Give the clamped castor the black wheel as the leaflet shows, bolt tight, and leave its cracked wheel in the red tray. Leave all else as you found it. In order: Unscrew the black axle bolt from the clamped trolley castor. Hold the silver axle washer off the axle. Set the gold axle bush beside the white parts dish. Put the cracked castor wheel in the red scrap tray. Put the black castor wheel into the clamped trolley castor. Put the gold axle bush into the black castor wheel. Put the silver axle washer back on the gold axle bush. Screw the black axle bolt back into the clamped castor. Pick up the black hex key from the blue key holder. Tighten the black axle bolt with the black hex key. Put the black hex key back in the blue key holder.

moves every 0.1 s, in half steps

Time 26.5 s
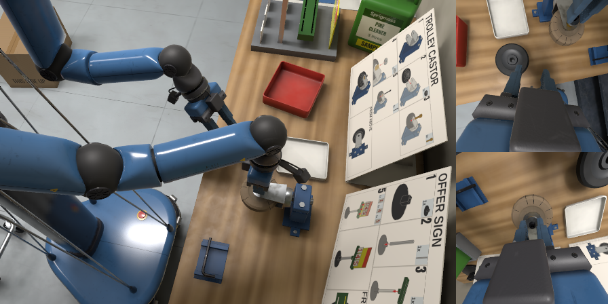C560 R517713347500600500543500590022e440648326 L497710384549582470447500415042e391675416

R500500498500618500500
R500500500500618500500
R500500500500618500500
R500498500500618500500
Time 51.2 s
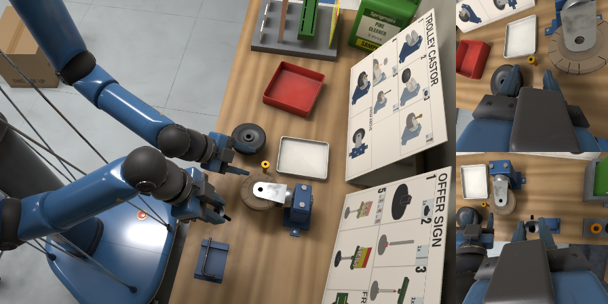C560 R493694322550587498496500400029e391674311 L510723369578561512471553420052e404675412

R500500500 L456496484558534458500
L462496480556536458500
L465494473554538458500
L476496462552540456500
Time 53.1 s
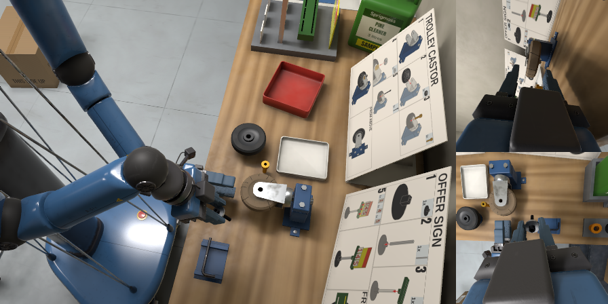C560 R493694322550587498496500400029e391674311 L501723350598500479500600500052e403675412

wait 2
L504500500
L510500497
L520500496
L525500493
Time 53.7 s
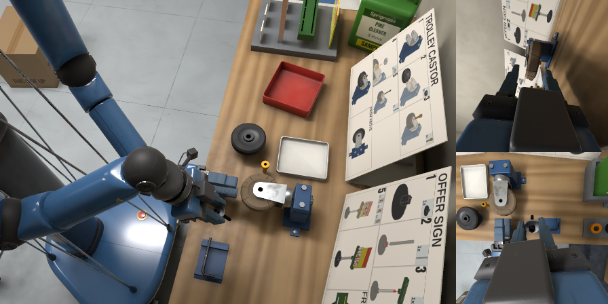C560 R493694322550587498496500400029e391674311 L503723350598500479500600500052e404675411

L529500493
L527500493
L519500494
L514498497
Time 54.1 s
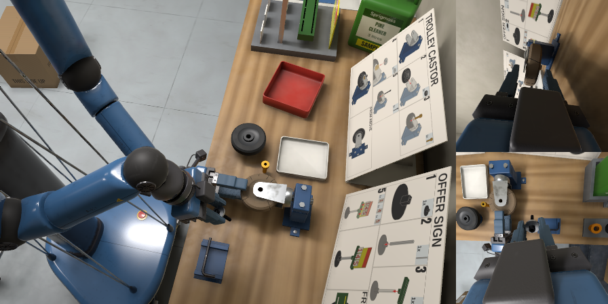C560 R493694322550587498496500400029e391674311 L509723348598500479500600500052e408675407

hold
L500500500
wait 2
L500500500500500500460
L500500500500500500460
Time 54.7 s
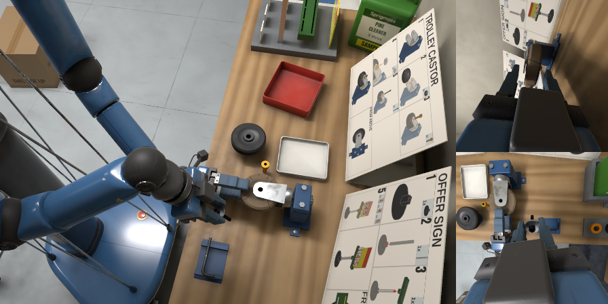C560 R493694322550587498496500400029e391674311 L510723348598500479500600500052e409675407

L500498500500500500460
hold
L500500500500500500460
L500500500500500500471
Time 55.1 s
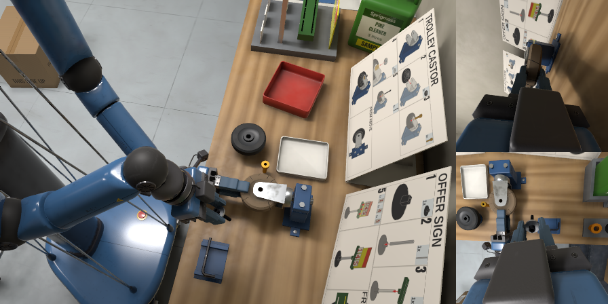C560 R493694322550587498496500400029e391674311 L510723348598500479500600500024e409675407

L500498500
hold
L498498500
L494498501
L486498503
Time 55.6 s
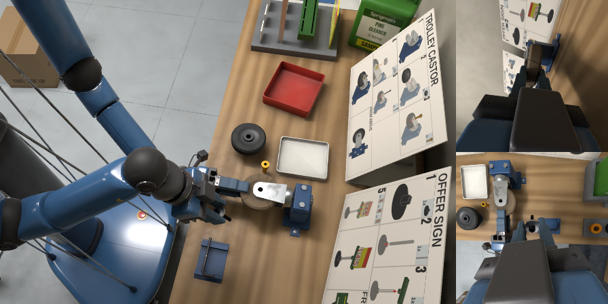C560 R493694322550587498496500400029e391674311 L510723348598500479500600500024e408675407

L473498507
L457498511
L443498514
L438496521500498500500
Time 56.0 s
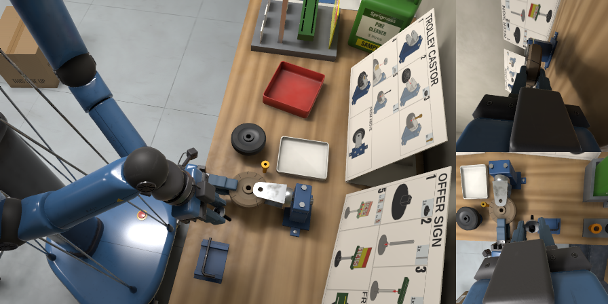C560 R493694322550587498496500400029e391674311 L501723350598500479500600500024e403675413

L449490533502490504500
L471484551503482506500
L500474574505474512500
L522464592506466517500
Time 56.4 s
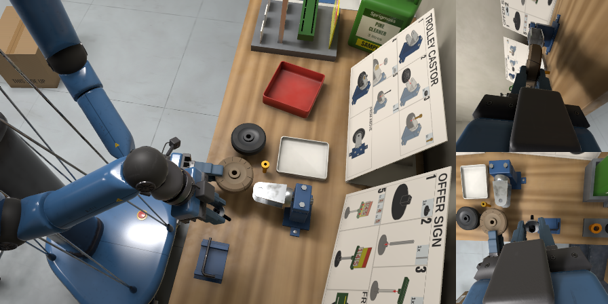C560 R493694322550587498496500400029e391674311 L494720362599507492493600503024e396675422

L533460603506462521500
L535460607504464524500
L535460607501466526500
L535460605497468526500
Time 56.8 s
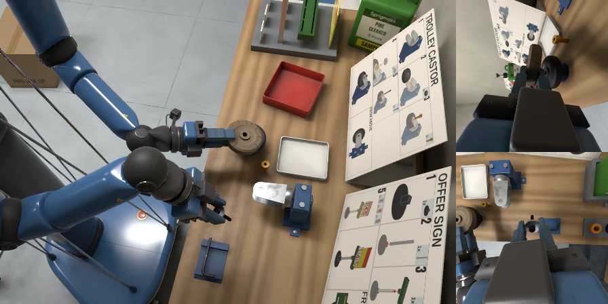C560 R493694322550587498496500400029e391674311 L502711384595526518474597501024e389674425

L541466602495472527500
L551476599495478527500
L562488594495484529500
L569496587493488527500
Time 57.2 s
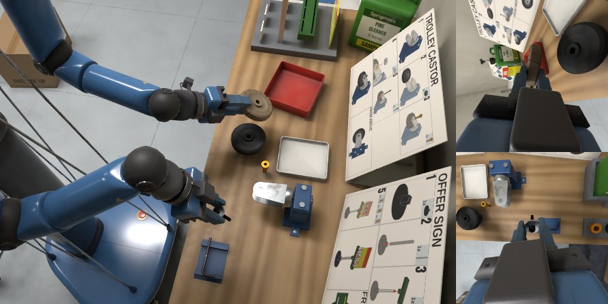C560 R493694322550587498496500400029e391674311 L512707406583546531454588491024e390674419

L577502584493494525500
L579506582492500523500
L581506580490508521500
L578504578490512517500
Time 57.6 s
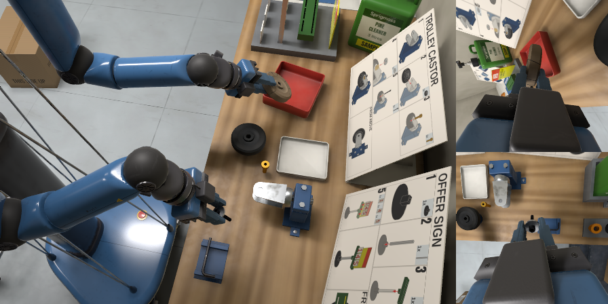C560 R493694322550587498496500400029e391674311 L529708423573563527438577486024e406675414

L574502575489514513500
L567500567491516509500
L549498549492514505500
L529498531496508502500
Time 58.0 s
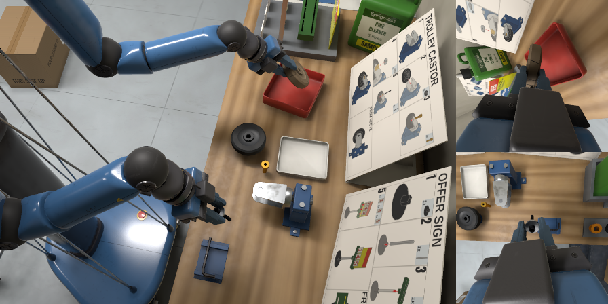C560 R494694322550587498496500400029e391674311 L543709437570570513431571488024e423673417

L512498515
L502498504500500500500
hold
hold
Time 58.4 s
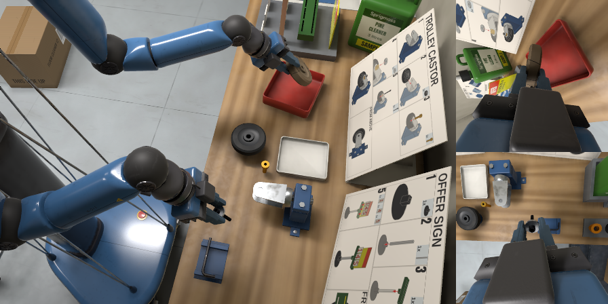C560 R493694322550587498496500400029e391674311 L545709439570571512430571488024e425672418

hold
L502506502
L506516503
L511530505
